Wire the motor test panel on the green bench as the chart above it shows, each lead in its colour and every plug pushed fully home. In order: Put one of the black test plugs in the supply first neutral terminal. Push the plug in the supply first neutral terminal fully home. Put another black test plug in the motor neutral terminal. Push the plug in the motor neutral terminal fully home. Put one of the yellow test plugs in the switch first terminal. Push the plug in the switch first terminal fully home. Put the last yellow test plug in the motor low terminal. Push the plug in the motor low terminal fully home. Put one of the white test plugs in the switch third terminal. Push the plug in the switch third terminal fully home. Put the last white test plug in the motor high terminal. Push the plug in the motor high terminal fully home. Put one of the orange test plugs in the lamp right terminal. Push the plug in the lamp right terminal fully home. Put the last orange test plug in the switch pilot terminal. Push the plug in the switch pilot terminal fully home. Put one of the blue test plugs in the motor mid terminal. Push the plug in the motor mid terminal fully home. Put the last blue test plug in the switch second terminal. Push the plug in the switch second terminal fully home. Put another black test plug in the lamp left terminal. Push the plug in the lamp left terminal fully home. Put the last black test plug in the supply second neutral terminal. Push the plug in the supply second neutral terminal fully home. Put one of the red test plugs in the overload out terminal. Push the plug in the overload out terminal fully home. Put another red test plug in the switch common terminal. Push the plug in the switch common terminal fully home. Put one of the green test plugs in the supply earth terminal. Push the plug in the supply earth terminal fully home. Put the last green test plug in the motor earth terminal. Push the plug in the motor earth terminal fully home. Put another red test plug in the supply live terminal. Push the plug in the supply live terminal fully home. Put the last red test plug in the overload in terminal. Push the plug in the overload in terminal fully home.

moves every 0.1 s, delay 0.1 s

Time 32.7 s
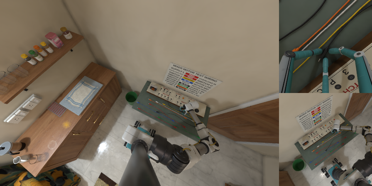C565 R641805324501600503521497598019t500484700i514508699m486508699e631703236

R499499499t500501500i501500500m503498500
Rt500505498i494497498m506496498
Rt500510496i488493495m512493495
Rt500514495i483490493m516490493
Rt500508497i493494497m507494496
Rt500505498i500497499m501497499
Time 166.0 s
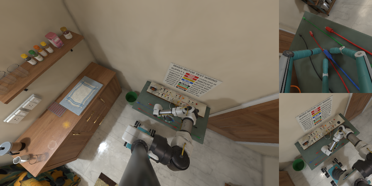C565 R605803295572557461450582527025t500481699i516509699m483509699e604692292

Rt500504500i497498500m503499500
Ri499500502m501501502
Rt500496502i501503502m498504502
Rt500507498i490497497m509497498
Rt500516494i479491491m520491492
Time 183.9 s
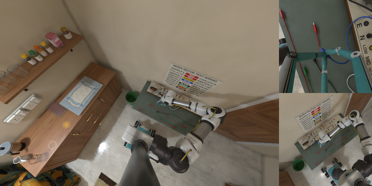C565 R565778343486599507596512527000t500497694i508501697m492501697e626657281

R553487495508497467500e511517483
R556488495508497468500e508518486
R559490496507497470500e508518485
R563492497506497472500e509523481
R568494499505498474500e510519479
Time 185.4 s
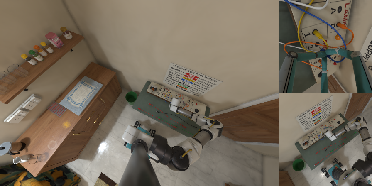C565 R637784348559577525571436530000t500497694i508501697m492501697e632680264

hold
hold
hold
R498505499503500495500
R498510498505500491500
R497511498t500511496i476490489m524490489
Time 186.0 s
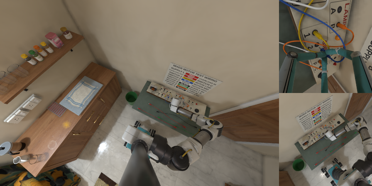C565 R637785348560576526570435529000t500497694i508501697m492501697e632681264

R497507499
R498505500
R499505499
R499506499
R499506499
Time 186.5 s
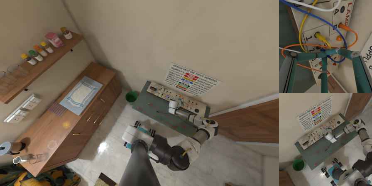C565 R637789348565571528565429527000t500497694i508501697m492501697e630685265

R498505499
R499505499
Rt500510497
R499504498500500500500
R499502499i475488489
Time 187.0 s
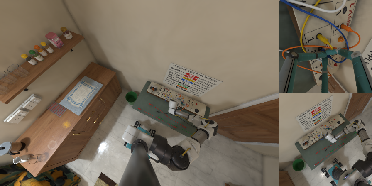C565 R637791348565571528565429527000t500498694i508502697m492502697e630687265

Rt500510496m525488488
hold
hold
R499500499t500504499i482492493m518492493
Rt500493503i495499499m505499499
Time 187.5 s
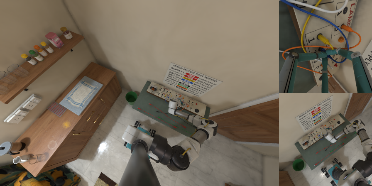C565 R637791348565570529565429526000t500499694i508503698m492503698e630687265

Rt500486505i505505502m495505502
Rt500486504i506506502m494506502
R499499500i507506502m493506502
R500498500499500501500i505504501m495504501
R501496501497500507500m498501500
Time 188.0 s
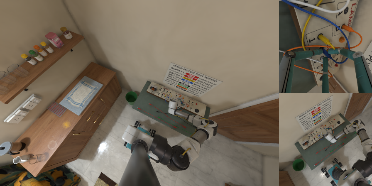C565 R637791348565571528565429527018t500484699i513508700m487508700e629687265

R504494502494500515500e512479492
R507493503491500524500m501500500e515471490
R508492503488499530500
R508492504487499533500
R508492504488499533500i500499500
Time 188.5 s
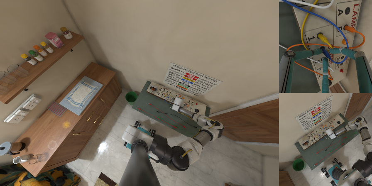C565 R638791348545587520580450533021t500483699i516510700m486508700e634679262

R507493505489499530500
R505494505491500526500t500503500i497498500m502499500
R501496503494500517500t500505500i495497500m504498500
R499498501497500509500t500505500i495497500m504498500
Rt500505500i495497500m504498500
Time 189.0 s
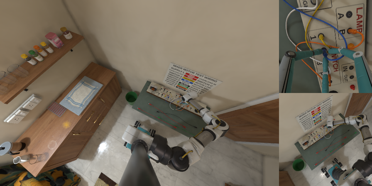C565 R638790349505600506592493538015t500486699i513507700m488507699e634673264

Rt500505500i495497500m504498500
Rt500501500i495497500m501500500
Rt500505498i493496497m507496497
Rt500514494i482489491m518490492
Rt500518493i479487489m522487490
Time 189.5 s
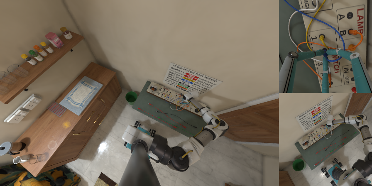C565 R638790349502600505592496538007t500490699i508505700m491505700e634673264

Ri479488490m521488491
Rt500516494
R498499499
R498500499
R499501499
R499502499
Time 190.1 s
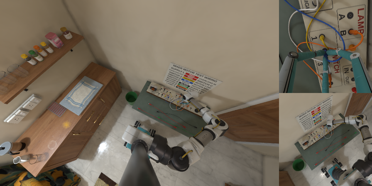C565 R638790349502600505592496538005t500492699i507505700m491505699e634673264

R499503499t500518493i477486489m523486489
R498505499t500520492i475485487m526485487
R498506498t500522491i472483485m529483486
R498508497
R499509496
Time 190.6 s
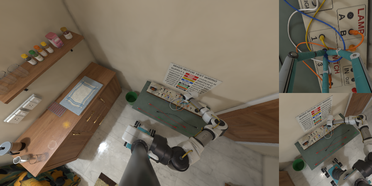C565 R638791349503600505592496539005t500492698i507505699m492505699e634673265

R499511496
R499513496
R499514496
R499514496
R499514496
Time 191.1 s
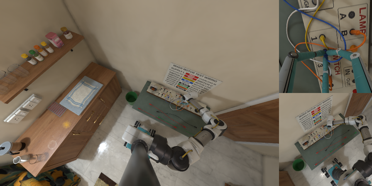C565 R639792349503600506592495539005t500492698i507505699m491505699e634675265

hold
hold
hold
R499506498t500518493i476485488m525485488e499500502
R499500499t500507497i489493494m512493494e500496502
R499499500t500493500i504501499m497501499
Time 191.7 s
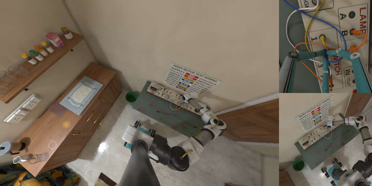C565 R640793350503600506592495538005t500492698i507505699m491505699e635675266

R499497499t500489501i509505500m492504500
R498489499t500488502i510506501m491505501
R498477498t500493502i510506502m492505502
R499462498t500499500i507504501m495504501
R500452496500499499500t500501500i505502501m497503501
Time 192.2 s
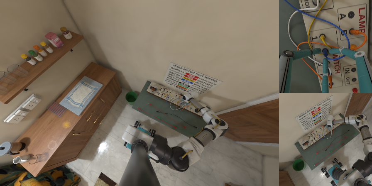C565 R638789348502600505592496538026t500479700i516510699m483509699e634672264

R502442491498494497500i501500501e511469483
R503438485496488495500i498499500e510466484
R505440477494481493500i496498500m502499500e510466481
R508448469492475491500m503498500
R512463462490471489500
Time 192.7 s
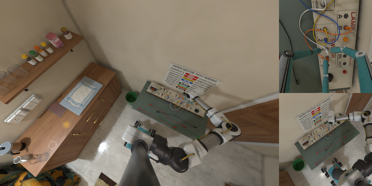C565 R640766344507600503586492550030t500480700i519511700m480512700e639659256

R514476458488468489500
R514491458486467489500
R513501460484466489500e503495487
R512508463483466489500e502498492
R510512466481465490500e501498497
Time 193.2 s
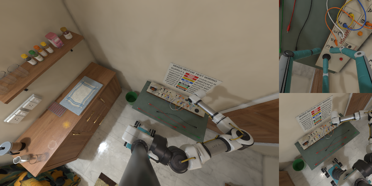C565 R647756326525597493551493586026t500480700i517510700m483510700e642652246

R509515468479466491500
R509516469478466491500e500517499
R509518470476467492500e501528495
R509520470475468493500e500528497
R509521470474469494500e499526498
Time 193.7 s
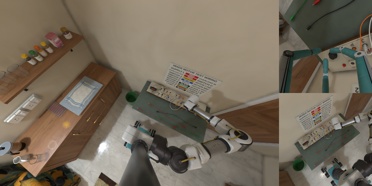C565 R654762311545588482501519598026t500480700i517510700m483510700e643656245

R509522471473470494500e498522501
R509526469472471495500e497527501
R510528468472473495500e496528502
R511531466472475496500e496530497
R512534464472477497500e495534495
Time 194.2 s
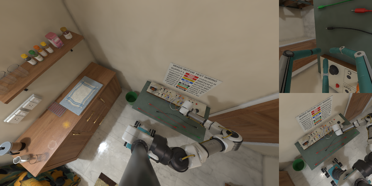C565 R660773297562574473463558573026t500480700i517510700m483510700e642667245

R513538463474480498500e494535494
R513540464476483498500e493534493
R511539468481487499500e492533493
R508536474486491499500
R505532481e492525495
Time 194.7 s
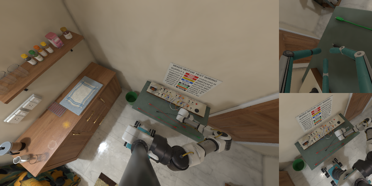C565 R667789281573560467449580532026t500480700i517510700m483510700e639682243

R503526488497497500500e493522493
R502516493e496515493
Re498508496
hold
hold
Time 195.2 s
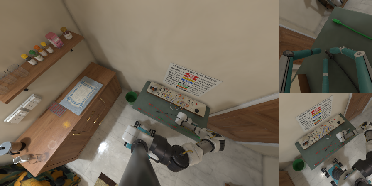C565 R669799276575557466448582523026t500480700i517510700m483510700e636690242

hold
hold
R498498500
hold
hold
R499498499
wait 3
R502504500500499499500
R505510500500498499500
R504514500
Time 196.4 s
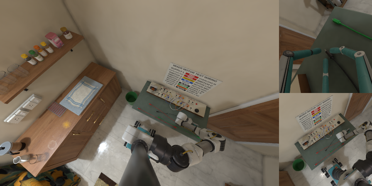C565 R669799276575557467448582523026t500480700i517510700m483510700e636690241

R502513500t500501499i499499499m502499499
R499510500t500505498i493496497m507495497
R499507500t500502500i497499500m503498500
R499504499t500503501i497499501m503498501
Rt500502501i499500501m501500501
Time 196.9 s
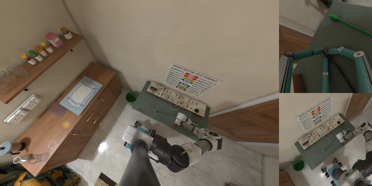C565 R671805276576557468448582522016t500484698i512507698m488506698e634694243

R499501499t500504500i498501501
Rt500505498i493498498m508497497
Rt500512495i483493493m518492493
Rt500511495i483493492m519492492
Rt500512495i478491490m523490490
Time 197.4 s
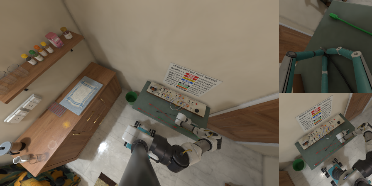C565 R671806276576557468448582522007t500491697i510503698m490502698e634694243

R499498499t500511495i477492490m524491489
R499494499
R498489500t500510496m524492489
R496483504t500509497
R492478509t500508497
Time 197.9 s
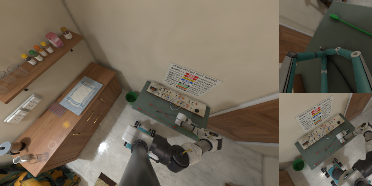C565 R671805276576557468448582522001t500496695i508501697m492500697e635693242

R485472518502500502500i477492490
R478468527505500504500
R471464537509501508500m525492489e508478501
R467462544513503511500e508477501
R466461548517504515500e509475496
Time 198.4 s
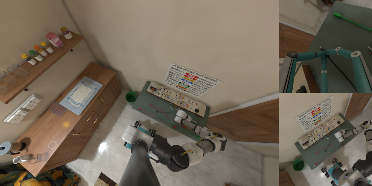C565 R663793285573562471444578527001t500496695i508501697m492500697e637688242

R467463549520504517500i476492490e509477491
R471466547522505520500e510477484
R473470545523506522500m525493489e509480480
R476473543524507524500e508482476
R478475542524507526500m526493488e507484473
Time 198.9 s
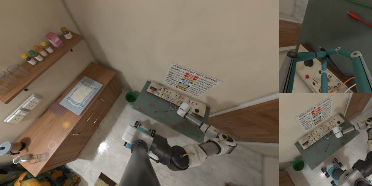C565 R649780307551585490429549551001t500496695i508501697m492500697e641677238

R480477542524508527500i476493489e506486473
R481479543524508528500e504491477
R482481544523508528500e503493482
R483483546522508529500t500509497i476493490
R484485550520507528500
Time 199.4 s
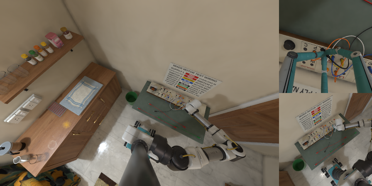C565 R637772329513597519427496569001t500496695i508501697m492500697e644672229

R484487554519507528500
R486492560517506526500
R488498564515506524500
R493510565512505521500
R498521562510504517500
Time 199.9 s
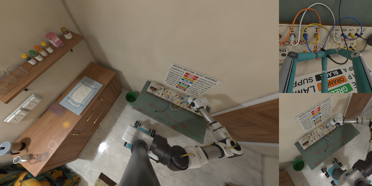C565 R628767356477586545446450568000t500497695i508501697m492501697e642675235

R502533549506502511500
R503539534504501506500e477529543
R503537519
R502530509m526493488
R500518503i475493489
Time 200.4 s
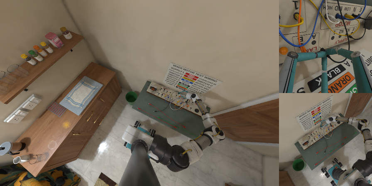C565 R628780376464576554459435564000t500497695i508501697m492501697e633688254

hold
Rt500511496i475489489m525489489
hold
hold
R499503498503500500500m526489488
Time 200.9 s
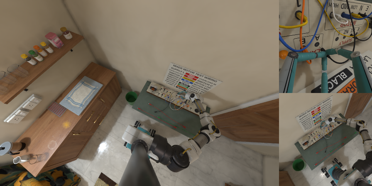C565 R629785377465576554459435564000t500497695i508501697m492501698e631690257

R500507496506500501500
R500509495
R500506497503500501500
R498505499
R498505500
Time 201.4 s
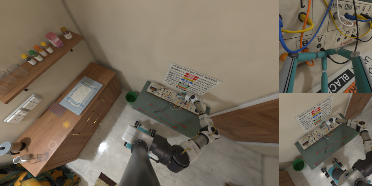C565 R630788377464573558459432561000t500497695i508501698m492501698e630694255

R499505499
R499505498
R499505498
R498506498
hold
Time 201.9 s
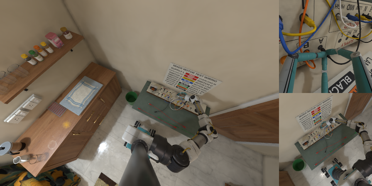C565 R630790377464573559459431560000t500498695i508502698m492501698e630695256

R498504498
hold
hold
R499500499t500508497i477489490m524489489
Rt500499501i488496496m512496496
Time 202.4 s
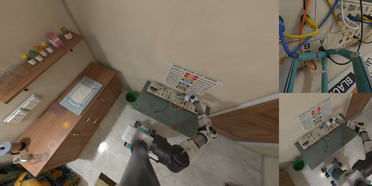C565 R630791377464572559459431560000t500498695i508502698m492502698e629696256

Rt500489504i501503500m499504500
Rt500486504i506506501m494507501
R498499500t500486504i507507502m493508502
R497497500499500499500t500491502i506505502
R496496501495501494500i502501501m498501501
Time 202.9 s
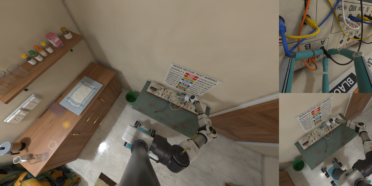C565 R630791377464573558459431561017t500484699i513507699m487508699e629696256

R495495502490502489500
R492494504484503483500i499499500e503473521
R491493506480503480500e497471532
R490493507479503477500t500501500e490474540
R492494507479504477500t500503500e483479545
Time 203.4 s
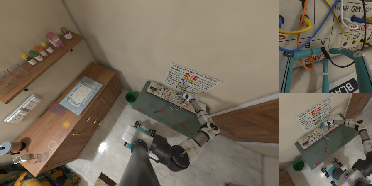C565 R628791377479587545451451572023t500480700i514508700m485509700e630688262

R492495506481504478500e478486544
R494495505483504481500t500504500i497498500m503498500
R496497502489502488500t500507500i495497500m505497500
R498498501495501494500i495497500m505497500
Rt500507500i495497500m505497500
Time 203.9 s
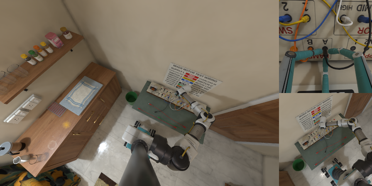C565 R628790378508598520445488583015t500486700i512507700m488507700e622681279

R499501498t500507500i495497500m506497500
R499502499t500503499i497499499m503498499
Rt500510496i487493494m513492494
R498503499t500517492i477486488m523486488
R498504499t500522490i472483485m529483484
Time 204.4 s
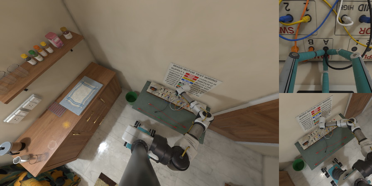C565 R629790378510598519445490583007t500491700i509506700m490506700e622681280

R498505498
R498507497t500520491
R498509497m528484486
R498510496
R498512496
